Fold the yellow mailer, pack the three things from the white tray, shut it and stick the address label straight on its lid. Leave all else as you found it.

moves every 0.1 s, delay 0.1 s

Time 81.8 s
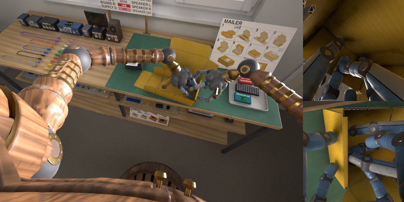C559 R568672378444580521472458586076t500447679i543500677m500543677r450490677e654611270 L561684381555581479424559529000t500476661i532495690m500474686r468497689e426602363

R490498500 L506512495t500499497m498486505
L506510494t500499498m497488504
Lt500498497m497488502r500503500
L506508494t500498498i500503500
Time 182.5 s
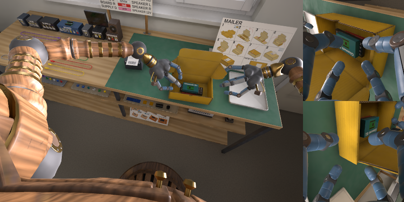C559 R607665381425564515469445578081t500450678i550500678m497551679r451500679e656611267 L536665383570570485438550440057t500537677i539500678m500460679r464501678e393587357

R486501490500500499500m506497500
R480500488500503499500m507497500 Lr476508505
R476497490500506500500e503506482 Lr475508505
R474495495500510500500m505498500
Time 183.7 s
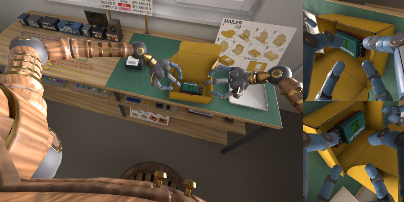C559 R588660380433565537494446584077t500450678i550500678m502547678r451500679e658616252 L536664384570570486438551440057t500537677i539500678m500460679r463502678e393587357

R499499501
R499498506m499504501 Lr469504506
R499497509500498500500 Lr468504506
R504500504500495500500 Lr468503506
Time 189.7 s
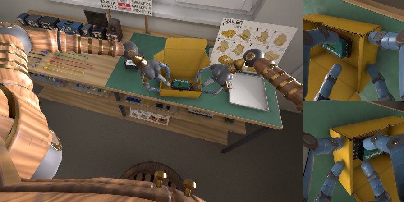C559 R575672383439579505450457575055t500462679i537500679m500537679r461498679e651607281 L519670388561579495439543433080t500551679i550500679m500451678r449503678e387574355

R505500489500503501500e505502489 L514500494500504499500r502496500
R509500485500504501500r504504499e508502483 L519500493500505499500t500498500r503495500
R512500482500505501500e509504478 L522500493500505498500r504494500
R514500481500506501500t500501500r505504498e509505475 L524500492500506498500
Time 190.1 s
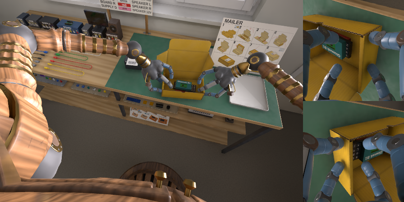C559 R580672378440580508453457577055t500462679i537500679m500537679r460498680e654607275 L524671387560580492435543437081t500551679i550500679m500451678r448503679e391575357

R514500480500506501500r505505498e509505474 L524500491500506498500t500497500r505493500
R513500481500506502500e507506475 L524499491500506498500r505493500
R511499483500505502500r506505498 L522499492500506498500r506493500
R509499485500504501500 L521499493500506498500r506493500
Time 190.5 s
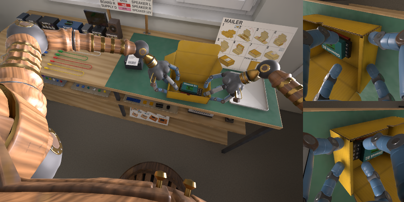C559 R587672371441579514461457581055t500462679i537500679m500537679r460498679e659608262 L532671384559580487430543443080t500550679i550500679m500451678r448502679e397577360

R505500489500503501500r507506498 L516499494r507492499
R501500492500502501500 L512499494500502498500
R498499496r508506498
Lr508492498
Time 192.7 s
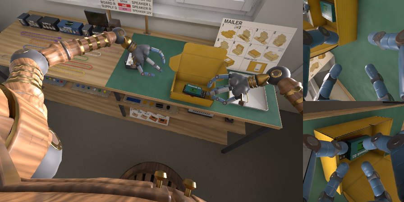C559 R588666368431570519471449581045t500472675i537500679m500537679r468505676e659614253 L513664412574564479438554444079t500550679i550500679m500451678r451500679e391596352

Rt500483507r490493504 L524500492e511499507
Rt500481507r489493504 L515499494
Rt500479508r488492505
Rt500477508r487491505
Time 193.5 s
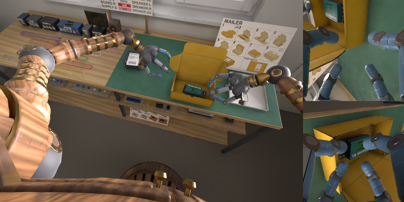C559 R588666369431570518471450581047t500470675i537500679m500537679r468503677e660613254 L523664410574564480438554444079t500550679i550500679m500451678r451500679e396596355

Rt500471509r481489505 L501500486500501500500
Rt500470509r480490505 L501500481
Rt500469508r479490505 L502501479e493500496
Rt500468508r479490505 L505502480e495498498
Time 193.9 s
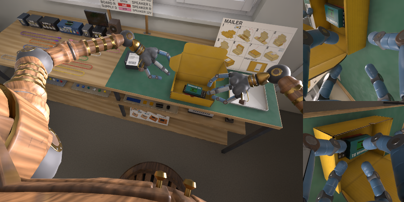C559 R588666369431570518470450581049t500468676i537500679m500537679r468500678e660613254 L523664405574564480437554444080t500550679i550500679m500451678r451500679e393596353

Rt500467508r478490505 L508501482
Rt500467508r477491505 L508500487m501500501
Rt500466508r476491505 L504500493
Rt500466508r475491505
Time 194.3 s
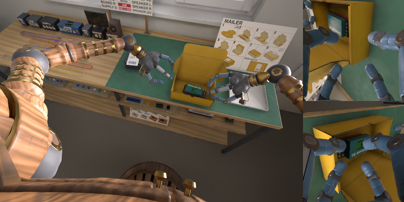C559 R588665369431570518470449581050t500468677i537500679m500537679r467499678e660613254 L525665398574564480437554444080t500550679i550500679m499450678r451500679e391596352

Lm502500500
Rt500465508r474492505 Lm502501500
Rr473492505
Rt500465508r472492505 Lm502501500
Rt500465508r472493505
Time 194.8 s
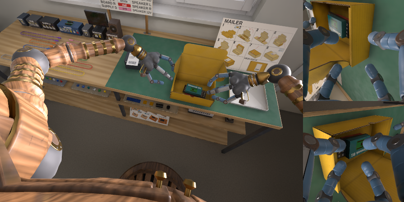C559 R588665369431570518470449581051t500466677i537500679m500537679r466499678e660613254 L525665397574564480437554444080t500550679i550500679m499450679r451500679e391596352

Rt500465507r472493505 L502500500
Rt500465507 L502500500m502500499
Rr473493506
R500516496
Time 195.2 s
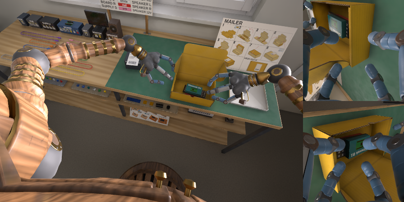C559 R588665369431570519470449581052t500465677i537500679m500537679r464499678e660613254 L526665397574564480437554444079t500550679i550500679m500451679r451500679e391596352

Rr472494506 Lm501499500
L505500496
Rt500466507 L510500491
L515498489500497500500m501499501
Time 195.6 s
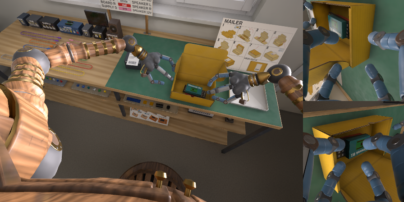C559 R588665369431570519470449581052t500465677i537500679m500537679r464499678e660613254 L527665396574564480437554444080t500550679i550500679m500451678r451500679e392596352

Rr471494507 L517495488500491500500e497487503
Rr471495507 L518493490500487500500
L519493491500486500500m502498501
Rr470495507 L519493493500487500500
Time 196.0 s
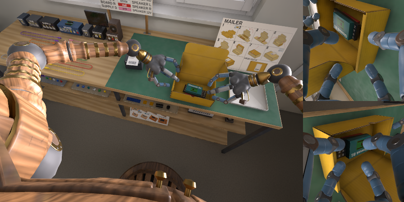C559 R588665369431570519470449581053t500465678i537500679m500537679r464499678e660612254 L534663392576564491446554435078t500550679i550500679m500452679r451500679e391591354

L517494496500489500500m502497501
Rt500467507r470496507 L517494499500492499500t500499500m501497501
L520494503500495498500t500498500e514483511
Rt500474505r473495505 L518497504500496498500e513494508
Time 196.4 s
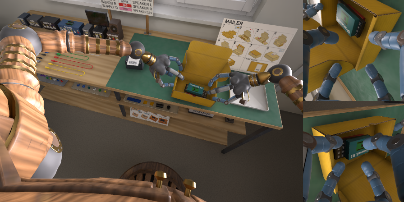C559 R589665369432571519470450581059t500458680i537500679m500537679r460500681e661612254 L539660392576566501454553429080t500551678i550500679m501451679r451500679e394577359

Rt500477505r475494504 L515500501t500498501m499497500e508501504
Rt500479504r478494503 Le505504502
Rt500480504r479493503
Rt500482504r480493503 Lt500501502
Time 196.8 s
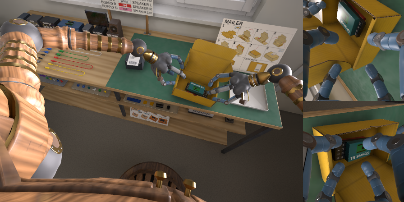C559 R589665369433572519470450581060t500457680i537500679m500537679r458501682e661612255 L540658393575566501454553429079t500548677i550500679m500449679r451500679e396575361

Rt500483504r481493502 L510505500500498497500t500502503
Rt500485504r482493502 L504505502501500497500t500503503
Rt500486504r483492502 L497505503501501497500t500503503m500499501
Rt500486504r484491502 L491503505500502497500t500503502
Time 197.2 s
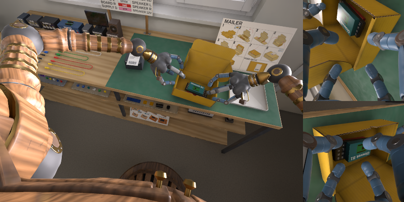C559 R589665369432571519470450581058t500459680i537500679m500537679r458503681e661612255 L539659394575566499453553430079t500549679i550500679m500450679r451500679e395577360

Rt500486504r485489502 L486500505500505498500m500499501e487521488
Rt500487504r486488503 L483497505500506499500t500500499
Rr487487503 L486494504500506499500
Rt500488503r488486502 L491493502500504499500t500499499m501501500
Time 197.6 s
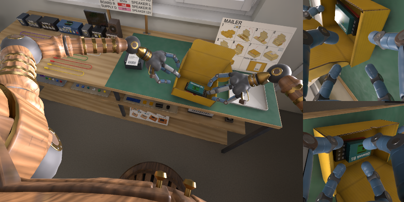C559 R588665369432571519470450581057t500460680i537500679m500537679r459504680e660612254 L532658396576564493449554433083t500551680i550500679m499449680r451500679e390585355

Rt500489503r488485502 L496493501500503500500
Rr489484502 L499496501
Rt500490503r490484502 Lm501501499
Rr491483502
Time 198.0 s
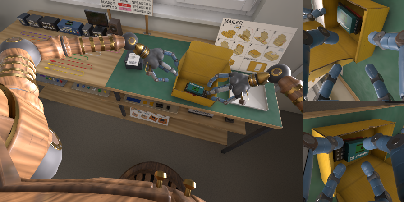C559 R588665369432571519470450581057t500461680i537500679m500537679r459504680e660612254 L530655396576564490446554435081t500550679i550500679m500449679r451500679e388586354

Rt500491503r492482502
Rr493481502
Rt500492502r493480501
Rr493480501 Lm501500500
Rt500492502r492480501 L500501500
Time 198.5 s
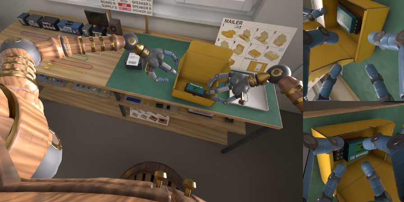C559 R588665369432571519470449581055t500462679i537500679m500537679r461503679e660612254 L530655396576564490446554435080t500550679i550500679m500450679r451500679e388586353

Rr492479502
hold
Rr491479502
Lt500498499i499500500r501500500
Rr492478501 L494498502t500492499i494500500m500506500r506500500
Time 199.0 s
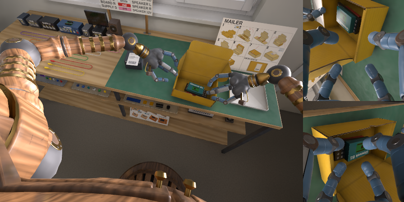C559 R588665369432571520470449580054t500463679i537500679m500537679r463502679e660613253 L530656396576564490446554435080t500550679i550500679m500450679r451500679e388587353

L484495505t500487499i488500500m500511500r511500500e490497494
Rr492477501 L479493509t500488500i488500500m500511500r511500500
L480492511500502500500t500489500i488500500m500511500r512500500
R500511497 L488492514500503500500t500489500i488500500m500512500r512500500
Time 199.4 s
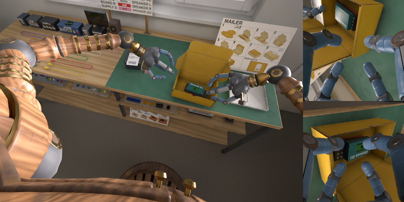C559 R588665369432571520470448580055t500463679i537500679m500537679r463502679e660613253 L524654398576564491446554435060t500538678i541500679m500459679r459500679e384586351

R499507497r492476500 L499491517500505500500t500489500i488500500m500512500r512500500
R498503497 L506492517500506500500t500496500i495500500m500511500r507500500
R499500496t500494502 L508492517500506500500t500496500i494500500m500505500r505500500e521499514
R500493493 L508491516500506500500t500499500i497500499m500502499r502500499
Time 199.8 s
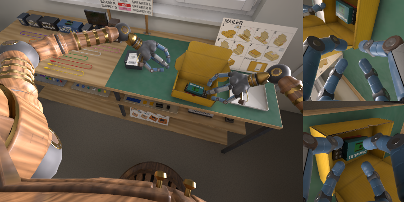C559 R587665369432570520470448580058t500459680i537500679m500537679r463497679e660613253 L521650405576564485442554439036t500527679i528500679m500471679r472500679e387588352

R501486489t500501500i499500500m500498500r495490501 L508491516501506501500t500493498i490500496m500507496r509500496
R513484484499502502500t500511499i493500500m500493500r506508501e506494486 L508492516501505501500t500501500i499500500m500501500r501500500
R531486479500503502500t500517498i488500500m500488500r516516500e508494475 L508492516500505500500t500496498i493500497m500508497r507500497
R541489477500502502500t500517498m500493500r516515499e507496470 L505494510500504500500t500502501i503500502m500496502r496500502
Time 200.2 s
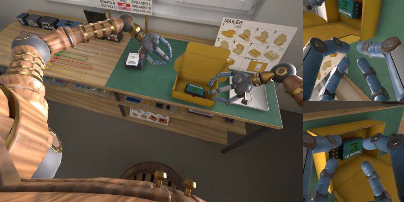C559 R589660365431570519471449581057t500459681i536500679m500535679r459485680e661611249 L525647412574564479437554445026t500523678i522500677m500477677r477500677e396586357

R543490477500502502500t500508499i494500500m500494500r509507499e505497472 L502498503t500499500i499500500m499500500r501500500
R541488488500502502500t500503499i496500499m500495499r505502498e504495485 Lt500496499i494500498m500505498r505500498
R537486504500502502500t500511494i483500491m500481491r518501491e503492503 Lt500501501i503500501m500498501r498500501
R529486523500501502500t500502499i497500499m500497499r503500499e502490524 Li503500501m500498501r498500501
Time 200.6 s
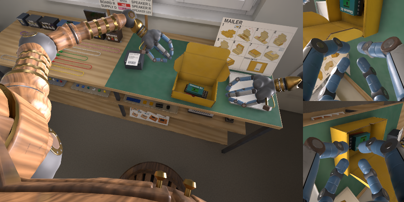C559 R605655357430568523475447581034t500474679i526500679m500527679r474500679e663609236 L526645415573564476434554447028t500524678i522500678m500476678r477500678e400586360

R520487537500500502500t500506497i491500496m500492496r509500496e500488540
R513487544t500495503i509500504m500509504r491500504e498487547 Lm500498501r498500501
R510486545501500501500i506500503r494500503e495487548 Lm500499501r499500501
R502489539e493490542
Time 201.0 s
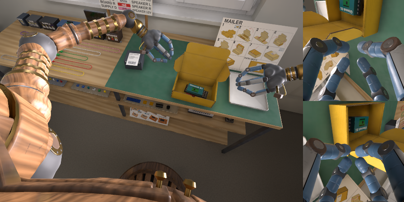C559 R617648371428565523478447582019t500479676i518500675m500518676r482500675e664604250 L526646415573564476435554447029t500524679i524500678m500476678r476500678e400586360

R493494531e492493534
R491497519m500501501
hold
R499499500
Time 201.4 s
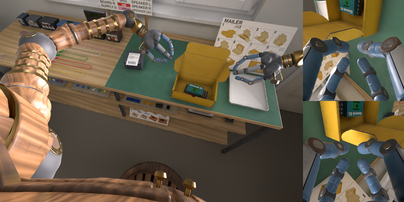C559 R617646385427564523478446581030t500475678i524500679m500525679r476500679e662600263 L526646415573564476435554447030t500525679i524500678m500475679r475500679e400586359

hold
hold
hold
hold
R498500499 L497499499
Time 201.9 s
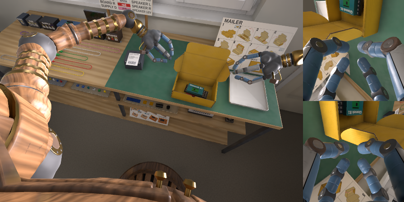C559 R617645385427564524479446581030t500475679i524500679m500525679r476500679e662601263 L526646415573564476435554447030t500525679i524500678m500475679r475500679e400586359

hold
hold
hold
R488502503 L513503494
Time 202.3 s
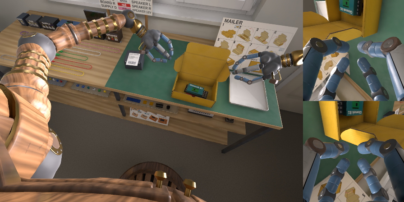C559 R617646385427564524479446581030t500475679i524500679m500525679r476500679e661601263 L525646415573564476435554447030t500525679i524500678m500475679r475500679e399586359

R478505506 L526506489e516504506
R477504507 L528504489e517501507
R482501505 L521500492e514499506
R486499503 L515499494
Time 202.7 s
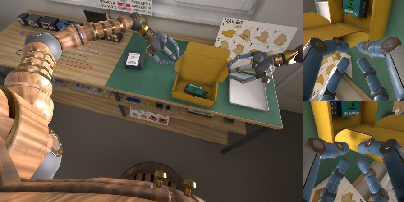C559 R609647388427564524479446581030t500475679i524500679m500525679r476500679e660602266 L535647412573564476435554447030t500525679i524500678m500475679r475500679e404586361

R490499501 L512499495i501500501
R493499501i502500501 L509499496
R494499500 L507500496
R494499499i503501501 L504500496
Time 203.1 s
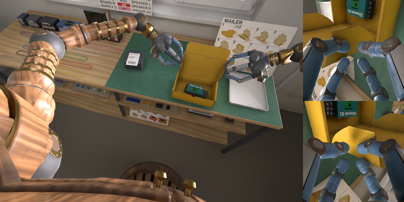C559 R606647389427564524479446581027t500475679i523499678m499522678r476500679e659603267 L540647410573564476435554447029t500525679i524501678m500476678r475500679e407586363

R493500499500499500500m502504502 L503500496i502498501
Rm503506502 L503500496
R495500499i504502501m504507503 Li503497501m502495502
Rm505508504 Lm503494503
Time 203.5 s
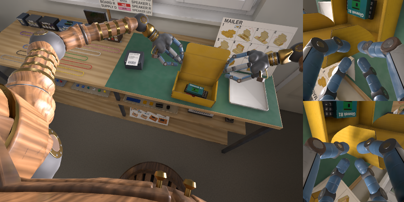C559 R605647389427564524479446581025t500475679i524499678m497520676r476500679e659603267 L541647410573564476435554447026t500525679i524502679m498479677r475500679e407586363

Ri504503502m505509505 L502500497500500500500i503496501m503493503
R495500497m506510505 L501500496m503493504
R492501490m506511505e501501496 L499500488i503495501m503492504
R488502482i503503502m507512505e503503488 L497501479m504491505
R486504476m507513506e503507483 L495504474m504490505
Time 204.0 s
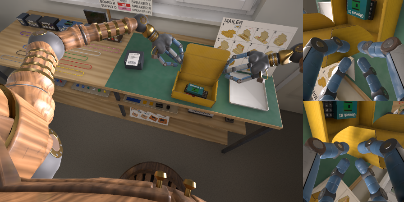C559 R605647387427564524479446581026t500475679i525500679m498521677r476500679e660603265 L540647408573564477435554447026t500525679i524501678m499479677r475500679e405586362

R486507474m508514506e501510482 L494507472i504497502m505489505
R486512475e499512483 L495512472
R486516477m508515506e498513484 L496516473m506488505
R487519479m508516507e497514487 L497519476
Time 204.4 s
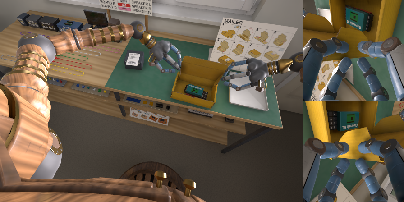C559 R601650377428564525479445581026t500475679i526501680m499521677r476500679e662607255 L537650398573564477435554447026t500525679i524499679m498479677r475500679e398587358

R487521481e496514489 L498521478m506486506
R488524484m507517507e495514491 L499524481
R489525487i502501500m506518507e494513494 L499525483m505485507
R489526490m505519508e493513496 L501526485m504484507
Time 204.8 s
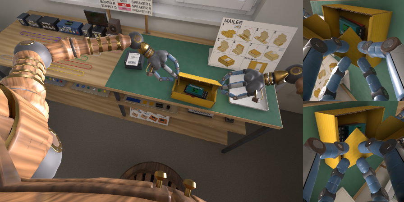C559 R599659369427564525479445581026t500475679i525500680m501521677r476500679e661612247 L534659390573564477435555447026t500525679i525500679m501479677r475500679e394592355

R490525493i502502500m504520508e493512499 L502525488m503483507
R491517496m503521509 L504516492m503482507
Rm502523509 L505506495i505496502m502481507
Ri503503502 Lm502480508
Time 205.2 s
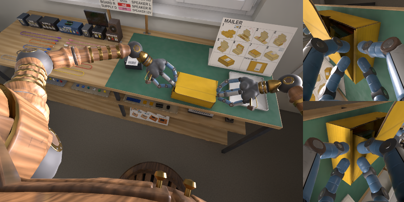C559 R598668365427564524479445581026t500475679i524499678m503520677r476500679e658617244 L533668387573564477435555447026t500525679i523501678m502479677r475500679e393597353

Rm501524509 Lm502480508
Ri504504502m501525509 Lm501479508
R493500501t500497500i508504502m501529509r496500500 L505499496t500503500i509496503m501476508r498500500
R496495498500500500500i509504502m501531509 L501494497i511496503m501474508r497500500
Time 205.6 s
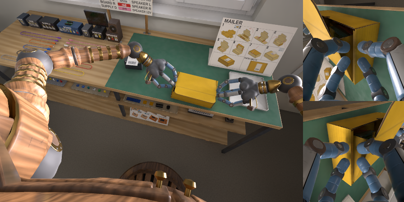C559 R598668365427564524479445581026t500475679i523499678m502521677r476500679e659617244 L532668387573564477435555447026t500525679i523501678m501479678r475500679e393597353

R500488495500501500500i509503502m500532508 L495487499500501500500i512496503m501473507
R510482495i508501502m501529507 L487482504i511498502m502476506e494490500
R519480498t500502500i499499500m501508503r502500500 L481478509t500497500i499501501m502496503r503500500e492487500
R523483511t500503499i493498497m500486495r504500498 L480468513t500495500i486503499m500518498r506500500e492483501
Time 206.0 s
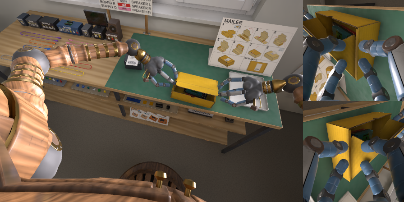C559 R600665363427564525480445581043t500472679i530503680m500535681r472500679e660615241 L530665387573564476435555447042t500528679i531497680m499466681r473500679e390595352

R522487523t500510495i481497491m499465486r515500493 L485458513t500495500i484503498m499526495r505500500e493477503
R521487528t500517490i471498484m499459479r525500485 L498455511500500501500t500495500i491502498m499518495r506500500e502474509
R519488526t500497501i502499501m499498499r496500501 L513459506501500502500t500495500i494501499m500510497r506500500e511473514
R512492515t500499501i500500501m500500501r500500501 L529468500502500503500t500499499i497500499m500505498r502500499e521472519
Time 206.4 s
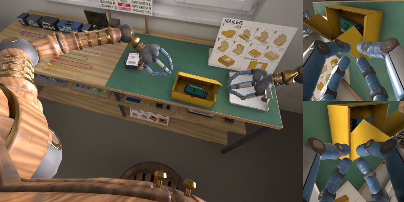C559 R611657371427564524479446581014t500482674i515500672m500516673r485500672e662610249 L524647393573565477435554447024t500522679i520500679m500479680r478500679e387584353

R504496504t500490507i513501509m500513509r487501509 L541476496503499503500t500494497i490500495m500511495r508500495e530474522
Rt500498501i503500502m500503502r497500502 L546480494503498503500t500498500i499500500m500501500r502500500e535476522
Rt500505497i491500496m500491496r508500496 L545481494503498503500t500496499i495500498m500505498r506500498e538474521
Rt500499501i504500502m500503502r496500502 L545481495503498503500t500493496i490500494m500510494r511500494e542473520
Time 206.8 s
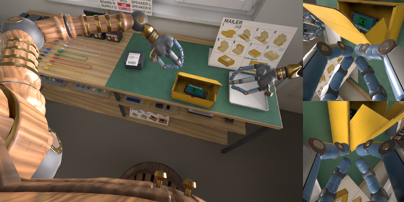C559 R614655375427564524479446581026t500476678i521500677m500522677r479500677e661608253 L540636392569569480433552448010t500517677i513500677m500487677r484500677e398572361

Ri505500503m500505503r495500503 L545481495503498503500t500500501i503500501m500497501r499500501e544473518
L545481495504498503500e545473515
L542482494504498503500e544478512
L525488496e526486506
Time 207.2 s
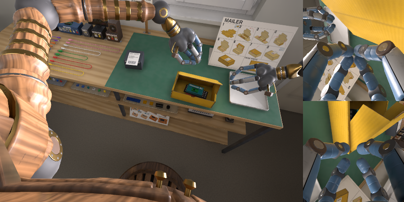C559 R614655375427564525479446581028t500476679i523500679m500523679r477500678e661607253 L560628390566574485431551449010t500516678i515500677m500486677r485500677e416558369

Ri501500500 L506496498i501500501e509498502
hold
L497499500
L498501497501500501500
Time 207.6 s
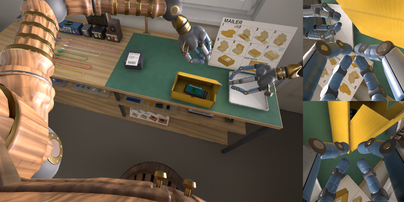C559 R614655375427564525479445581029t500476679i524500679m500524679r476500679e661608253 L567625390565575487431551449014t500517679i518500679m500483678r483500679e422554370

L495509484504499504500
L491518470507497508500e509462498
L488522464509496510500
R497499500499500499500 L488521464510496510500
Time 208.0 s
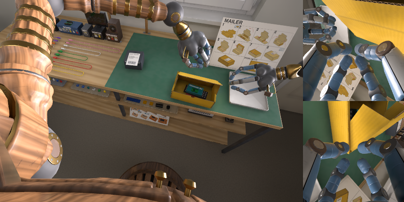C559 R614655375427564525479445581029t500476679i525500679m500524679r476500679e661608253 L565630383560579492429549450014t500517679i518500679m500483678r483500679e424545369

R485500508498500492500 L490519471509496510500
R472500517496501485500e504474528 L493515479508497509500e527482499
R466500521495501481500e503465537 L494514483508497509500t500501500e521501503
R466500521496501480500e498465542 L494514483508497509500
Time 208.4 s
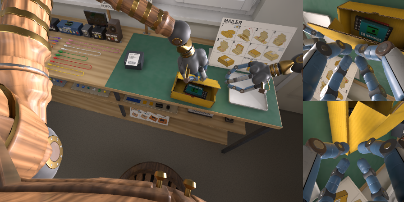C559 R608656380435572523474451583029t500476679i525500679m500524679r476500679e662602260 L561639372548587507425546453014t500516679i518500679m500483679r483500679e434528368

R466499520496501481500e493465546 L495514483509498509500
R467499519496501482500e487465550 L496515482510498509500
R468500519496501481500 L497515483511498510500t500502501
R467500519496500481500 L497516484511498510500e535514503
